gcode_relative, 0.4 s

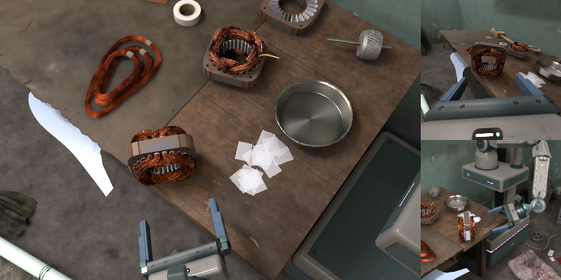R 439 378 79, 72 -62 -29, -59 -78 21, 110. Camera 276 497 782, 27 -34 -90, -78 -62 0

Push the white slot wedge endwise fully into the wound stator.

M2
